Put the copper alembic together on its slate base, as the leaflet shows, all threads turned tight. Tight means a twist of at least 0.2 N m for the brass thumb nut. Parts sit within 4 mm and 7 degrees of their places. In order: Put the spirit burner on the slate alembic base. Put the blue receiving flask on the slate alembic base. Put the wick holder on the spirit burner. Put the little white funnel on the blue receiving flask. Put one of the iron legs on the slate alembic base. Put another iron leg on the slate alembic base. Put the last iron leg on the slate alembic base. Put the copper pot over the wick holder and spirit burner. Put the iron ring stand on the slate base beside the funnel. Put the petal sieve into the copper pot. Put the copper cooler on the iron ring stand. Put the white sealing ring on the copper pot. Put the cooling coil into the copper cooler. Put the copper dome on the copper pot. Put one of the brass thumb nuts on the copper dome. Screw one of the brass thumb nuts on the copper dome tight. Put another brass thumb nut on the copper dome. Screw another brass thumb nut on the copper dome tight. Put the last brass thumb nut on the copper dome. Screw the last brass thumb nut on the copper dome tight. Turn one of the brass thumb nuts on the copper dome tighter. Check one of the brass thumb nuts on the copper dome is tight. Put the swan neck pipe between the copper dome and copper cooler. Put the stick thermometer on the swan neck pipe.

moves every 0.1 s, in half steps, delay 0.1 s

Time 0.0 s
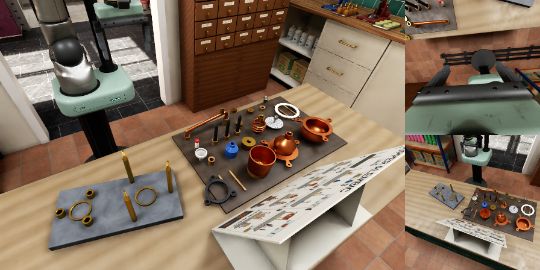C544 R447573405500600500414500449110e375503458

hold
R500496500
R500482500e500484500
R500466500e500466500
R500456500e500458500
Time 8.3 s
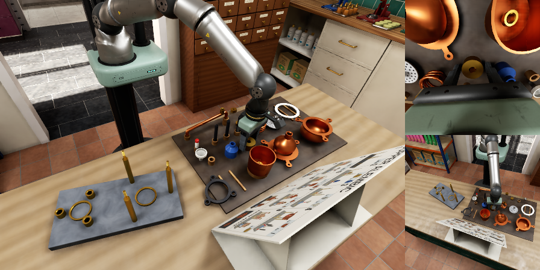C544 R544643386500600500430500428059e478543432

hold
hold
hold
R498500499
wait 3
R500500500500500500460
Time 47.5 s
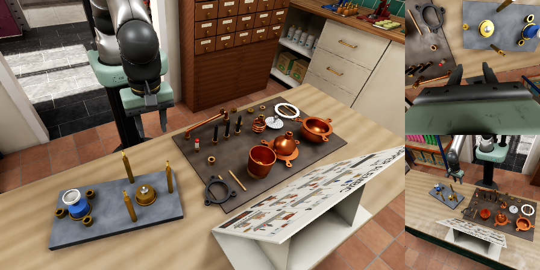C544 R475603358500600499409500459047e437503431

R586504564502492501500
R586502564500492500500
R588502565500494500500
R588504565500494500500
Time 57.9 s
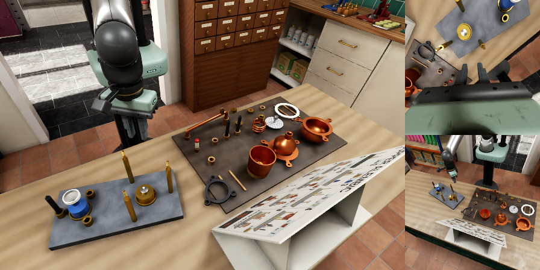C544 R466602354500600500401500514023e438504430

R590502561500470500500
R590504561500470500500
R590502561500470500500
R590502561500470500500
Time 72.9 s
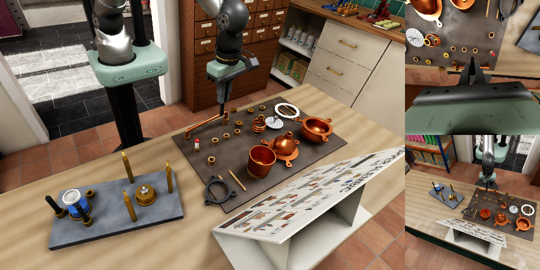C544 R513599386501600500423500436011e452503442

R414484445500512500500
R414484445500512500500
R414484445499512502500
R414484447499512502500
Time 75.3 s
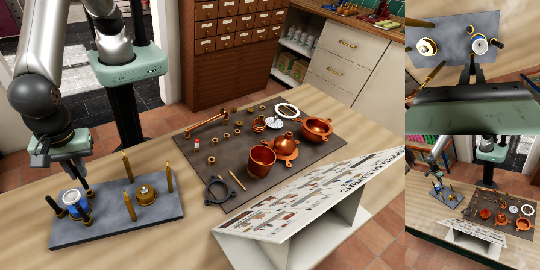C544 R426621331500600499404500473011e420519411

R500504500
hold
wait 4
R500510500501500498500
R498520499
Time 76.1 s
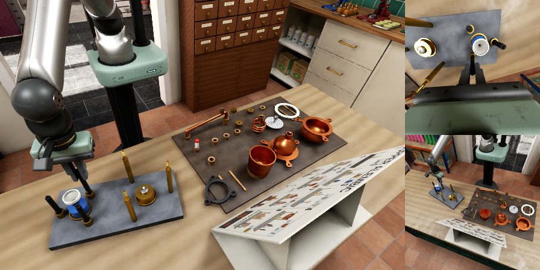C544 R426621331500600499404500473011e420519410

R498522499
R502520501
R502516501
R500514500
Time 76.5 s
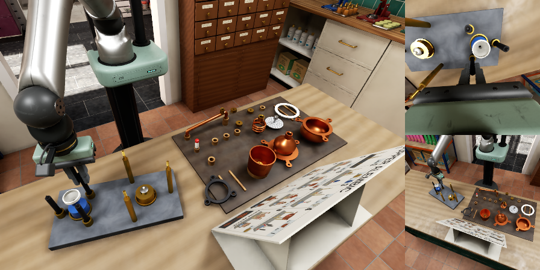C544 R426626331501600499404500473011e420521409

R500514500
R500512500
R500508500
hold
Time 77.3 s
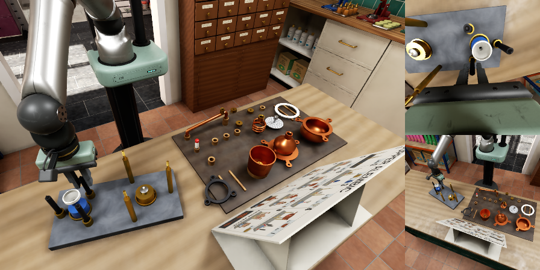C544 R426629331501600500404501473049e420523408

R502500501500500500540
R500500500500500500540
R500498500500500500522
hold
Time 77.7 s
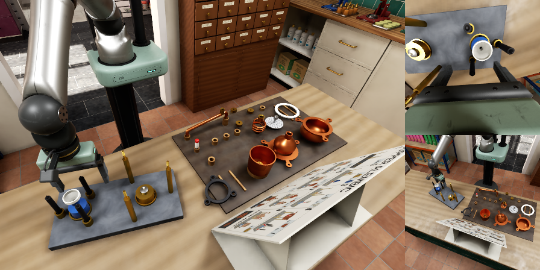C544 R426629331501600500404501473110e420523408

hold
R500490500
R500470500
R500442500
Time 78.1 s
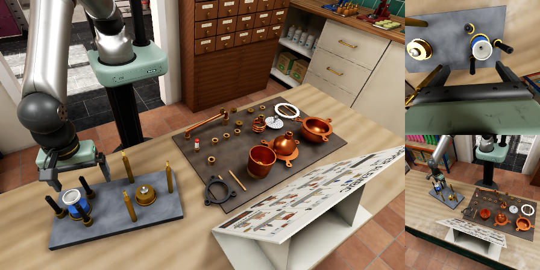C544 R426626331501600500404501473110e420521409

R500416500
R507402503
R521398506498498499500
R544410515494494498500
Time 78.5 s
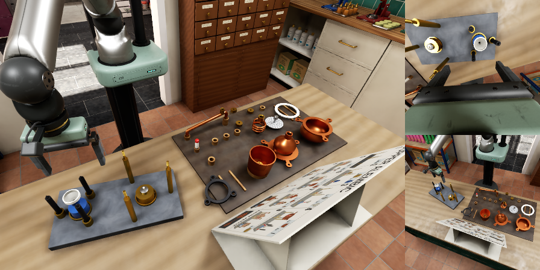C544 R428605331501600499404501472110e420512416

R570434525493492497500
R588462533490490498500
R597490536490488498500
R601506538491486496500
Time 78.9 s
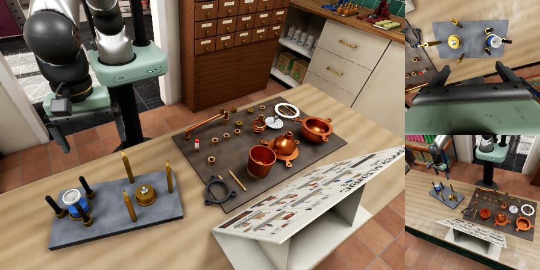C544 R447596338503600492406500465110e425504425

R602512536490486494500
R602514536490488494500
R601514538489488496500
R603514539489488496500
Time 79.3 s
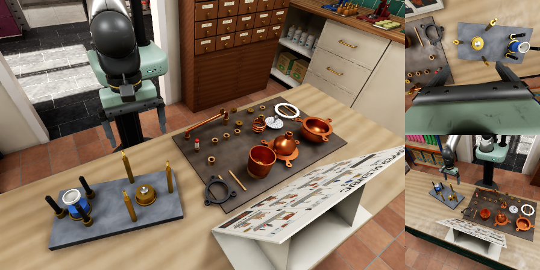C544 R469599346508598484410501456110e433502431

R603512539490486494500
R604512537490486494500
R601514538490488494500
R603514539490488494500
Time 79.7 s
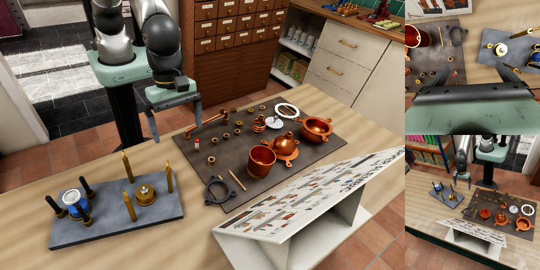C544 R493602355515596478415500447110e441502435

R601514538490488492500
R601514538490486492500
R603512539490486492500
R605512539490488492500
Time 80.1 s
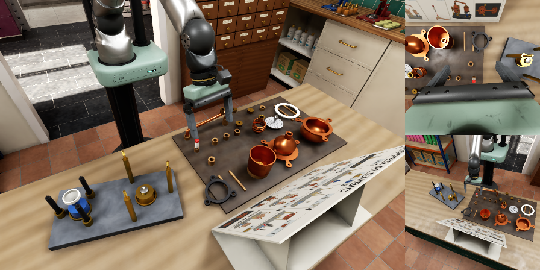C544 R516605364523593472421501438110e450504438

R603512539492488493500
R603512539492486493500
R601512538490488492500
R603512539490488492500
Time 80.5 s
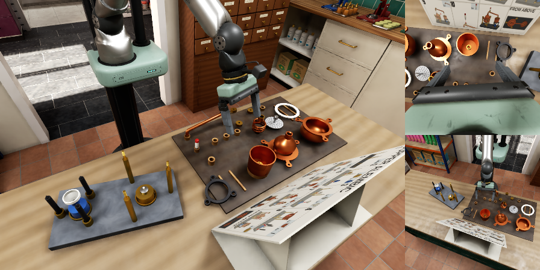C544 R539608372530590469427501431110e461510442

R603512538491486490500
R603514539491486490500
R603512539493488491500
R604512541493488491500
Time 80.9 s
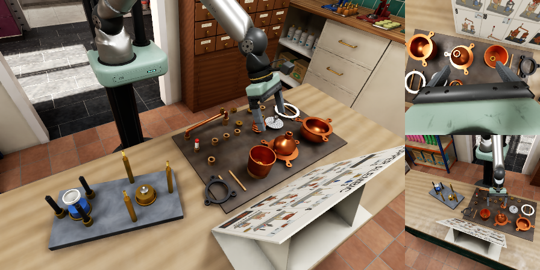C544 R562610381539586467435501424110e472518445

R602512540491488490500
R602512540491486490500
R603512538494486489500
R603514539494488489500
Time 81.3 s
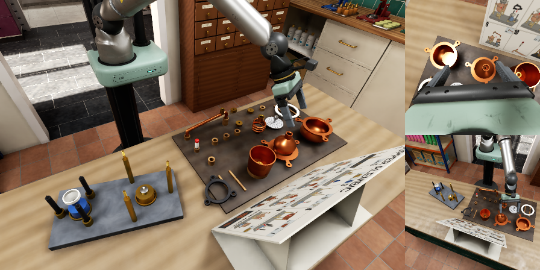C544 R585613390549581467443501418110e483530449

R602514540494488489500
R595522537493488491500
R579540529495490491500
R554550521497494492500
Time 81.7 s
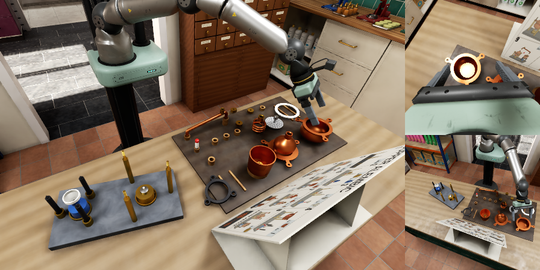C544 R606619398557576468450501413110e492550451

R524546510
R506532500
hold
R500502500500498500500
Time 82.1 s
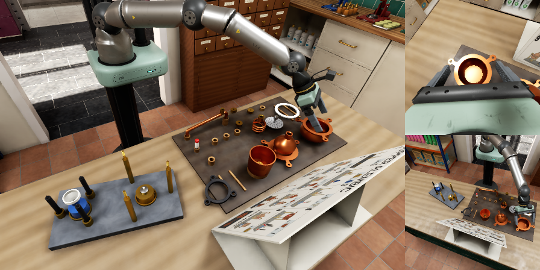C544 R609626400559574468451501413110e494558452

hold
hold
hold
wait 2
R497518501
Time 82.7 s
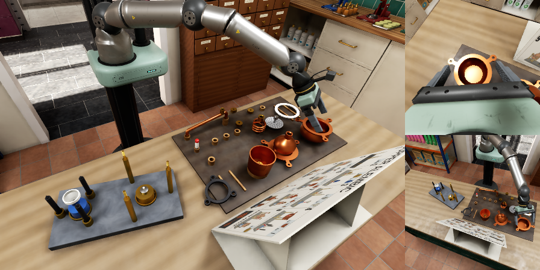C544 R609626400559574468452501412110e494557452

R497536503497502501500
R499540502
R501532503500500500500
R500516500
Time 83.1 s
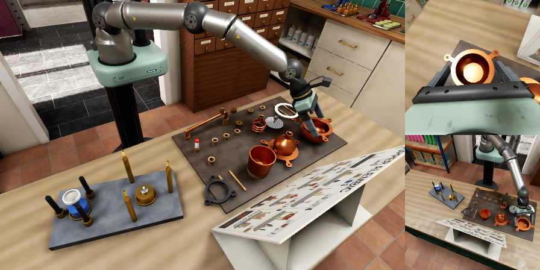C544 R609633400558574467451500413110e495561452

R500506500
hold
hold
R500498500500500500460
R500498500500500500460
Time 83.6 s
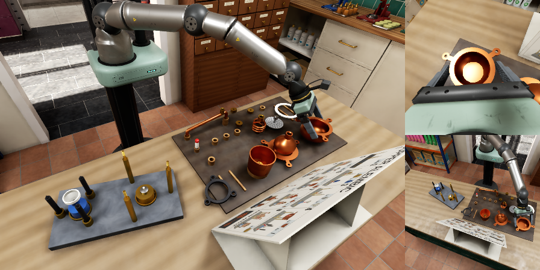C544 R609634400558574467451500413110e495562452

R500500500500500500460
R500500500500500500490
R500498500500500500490
R500480500500500500490
R498456499
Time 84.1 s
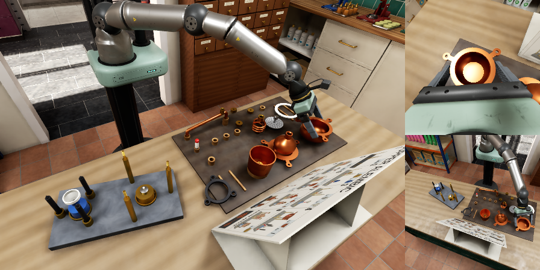C544 R609633400558575467451500413105e495561452

R491424494501504498500
R478406489500510500500
R459406478500520500500
R440420468500528500500
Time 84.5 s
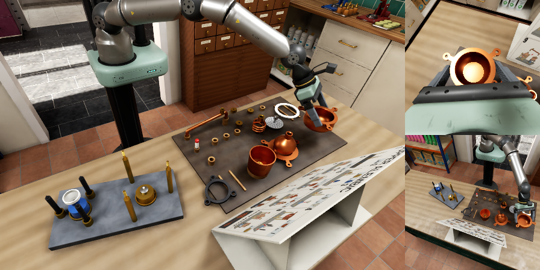C544 R604615397555574463444500417105e492545455

R421444456500536500500
R406462450500544500500
R399474445500548500500
R399478445500548500500
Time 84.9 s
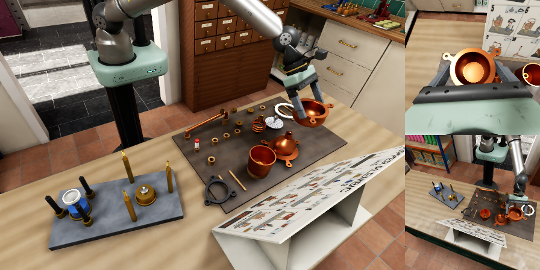C544 R584605387541574448421501439105e488530463

R398482447499548502500
R396482446499548502500
R396482446498548499500
R396484448500548500500
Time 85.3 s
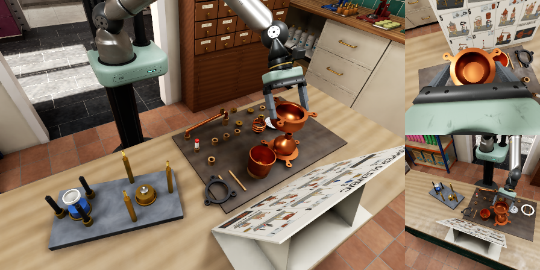C544 R561602375520574436404500471105e487525469

R397482451499548502500
R397480451499548502500
R397482451500548500500
R395482450500546500500
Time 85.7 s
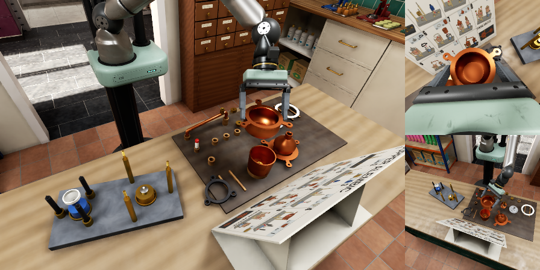C544 R538598364495575434400500508105e486524468

R396482453499546502500
R396482453499548502500
R398482453499548502500
R398482453500546500500
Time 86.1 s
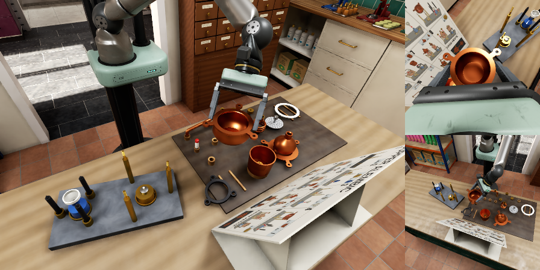C544 R515594353471575440410499543105e485526462

R399482456498546499500
R399482456499546502500
R401482457499546502500
R399482456500548500500
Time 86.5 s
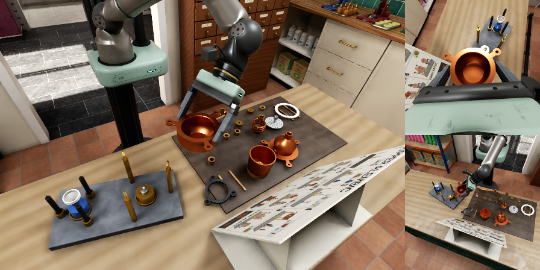C544 R492590343451574454431500572105e483529450

R400482459500546500500
R402488459499546502500
R408510461500544500500
R420540464500538500500
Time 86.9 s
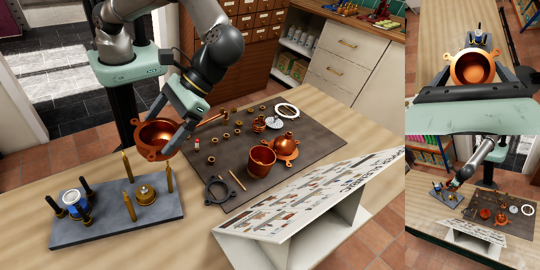C544 R471589334439575475461499592105e476536434

R445566476499526502500
R472578489499512502500
R491566496500504500500
R498544499
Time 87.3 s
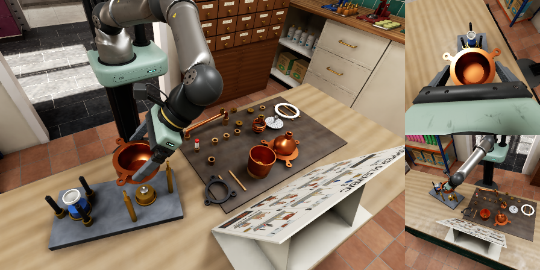C544 R463605330435574483474499596105e475546426

R500520500
hold
hold
hold
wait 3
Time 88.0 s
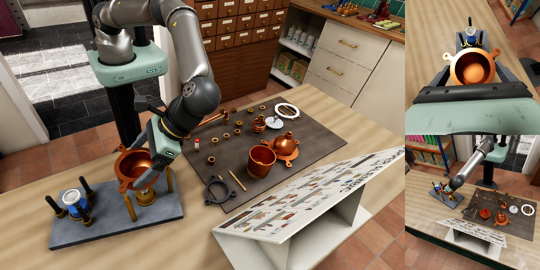C544 R462607330436575483473499596105e475547426

R501508503497500501500
R501518503
R502520501499500502500
R500518500
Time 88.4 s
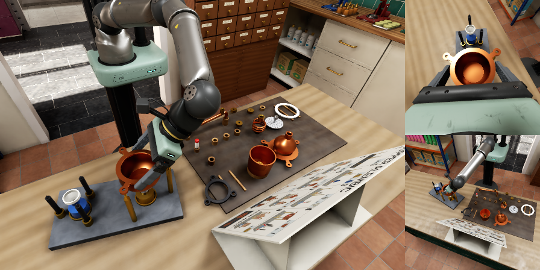C544 R463611331435574482473500596105e476548426

hold
hold
hold
hold
R500510500
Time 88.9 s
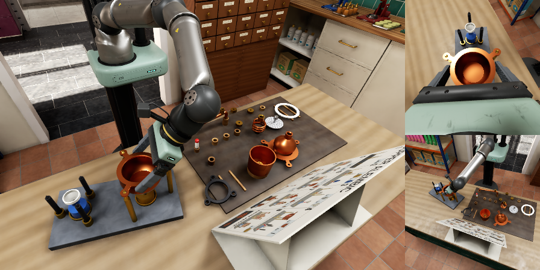C544 R463612331435574482473500596105e476549426

R500522500
R500526500
R500518500
R500508500
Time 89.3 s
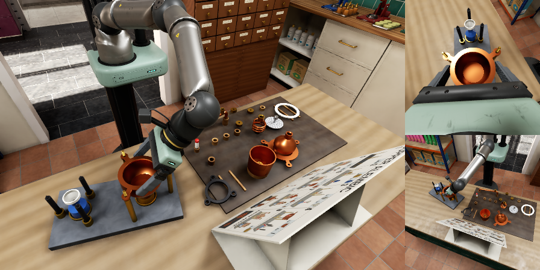C544 R463617331435574482474500596105e476552425

R500502500
hold
hold
R500504500498500499510
hold
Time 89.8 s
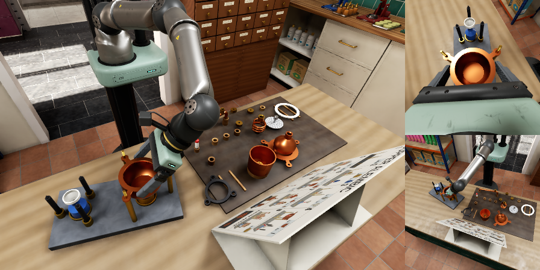C544 R463617331435574482474500596110e476552425

R500502500
hold
R500488500
R500470500
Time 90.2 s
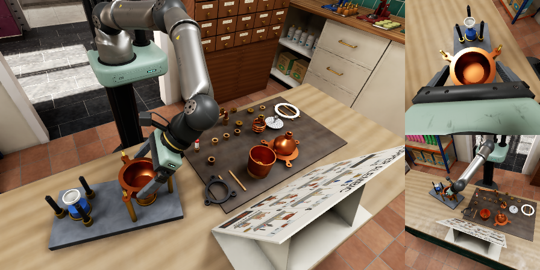C544 R463617331435574482474500596110e476551426

R506446500501494498500
R515426500501486496500
R530434501502474490500
R545466501502460484500
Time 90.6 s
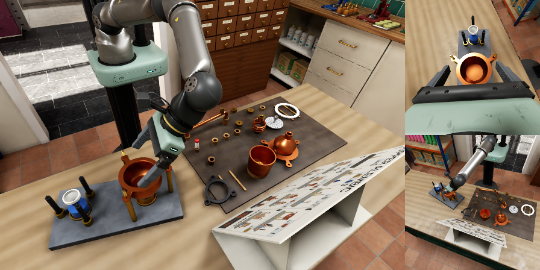C544 R466603330441577475463501593110e476540430

R555490502505450483500
R558496501507448483500
R558496501508450484500
R559496504509450482500
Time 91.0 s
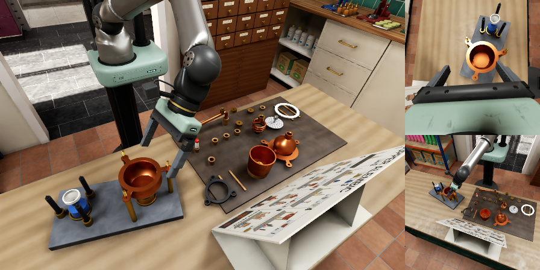C544 R479602331464585461430504572110e474527437

R558496506511450483500
R557494508513450484500
R557496508514450486500
R556496509516450487500
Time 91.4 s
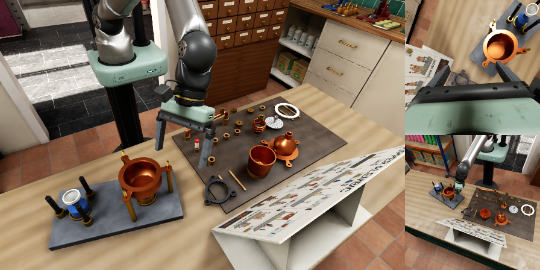C544 R490601332487591460411508545110e467520437

R556494509517450490500
R556494511519450490500
R554496511518450492500
R553500512519450495500
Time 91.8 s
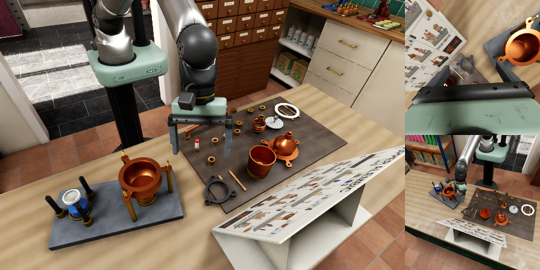C544 R504600335510596473401512504110e458519428

R549522513519454495500
R543556511517460496500
R531584508513470499500
R517600505507484498500
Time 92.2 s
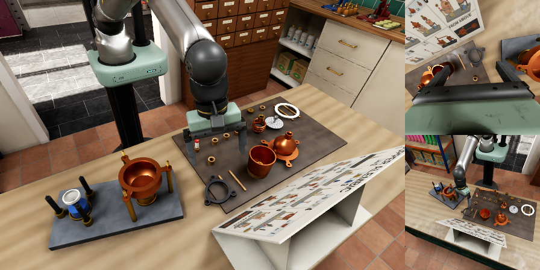C544 R514611337518598490404515475110e458531418

R506604500503494499500
R500598500
R502582501
R500558500
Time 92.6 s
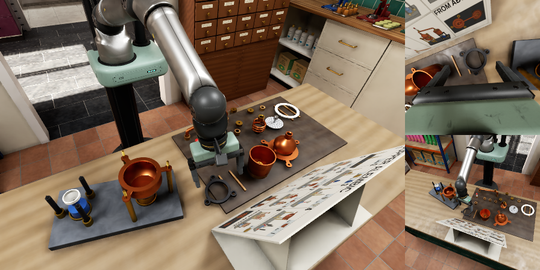C544 R515632337518598492405515473110e460542414

R500532500
R500512500
hold
hold
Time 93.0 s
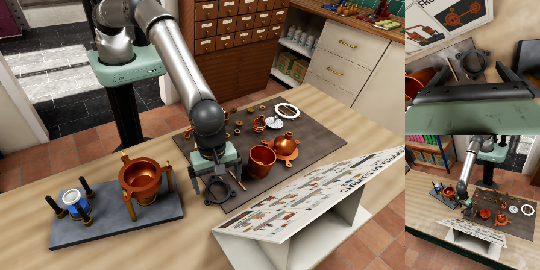C544 R515636337518598492405516473110e460544414

hold
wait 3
R502518501502498501480
R503536503504498501500
R503540503
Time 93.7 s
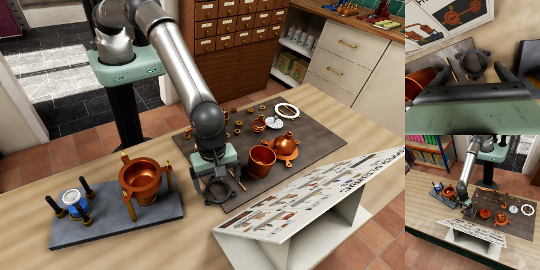C544 R515640338518598493405515472090e461547413

R502532501
R500518500
hold
hold
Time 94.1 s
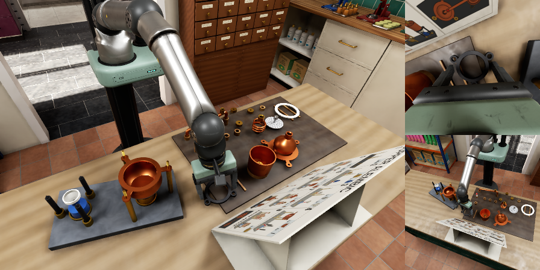C544 R515645338518598493405515472090e461550412

R500500500500500500460
R500500500500500500460
R500500500500500500460
R500500500500500500490
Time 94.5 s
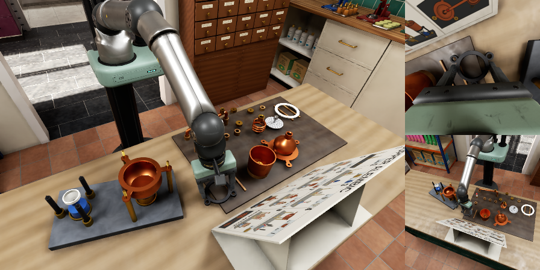C544 R515645338518598493405515472078e461550412

R500496500500500500490
R500478500500500500490
R500454500
R500426500
R501404498
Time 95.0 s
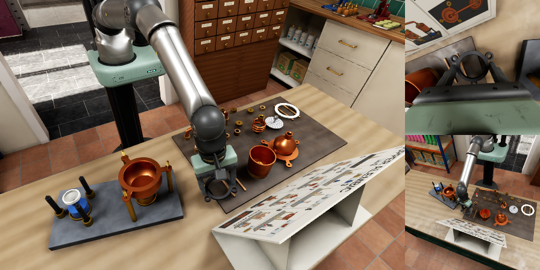C544 R515635338518598493405515472078e460544413

R500394500
R497392501
R488392497499502502500
R472398493499506502500
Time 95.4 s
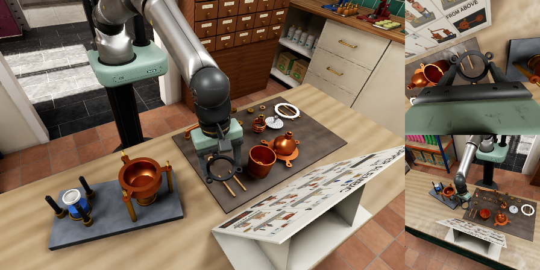C544 R514611338517598493405515473078e457533417

R444416489499510502500
R419438483499512504500
R402466481499516504500
R397488479498518506500e468460511
